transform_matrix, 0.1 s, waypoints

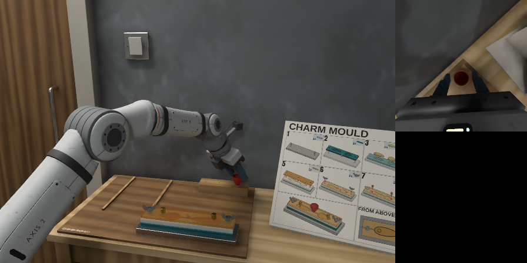R 862 29 73, 56 -12 -82, -21 -98 0, 52. Base. Camera 50 -509 498, 72 63 -28, 66 -75 0
matrix: 0.803 -0.206 0.559 0.862 -0.167 -0.979 -0.121 0.029 0.572 0.004 -0.821 0.073; gripper: 0.052
base: 0.000 0.000 0.000

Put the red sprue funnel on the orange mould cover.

matrix: 0.802 -0.207 0.561 0.862 -0.168 -0.978 -0.121 0.028 0.574 0.003 -0.819 0.074; gripper: 0.028
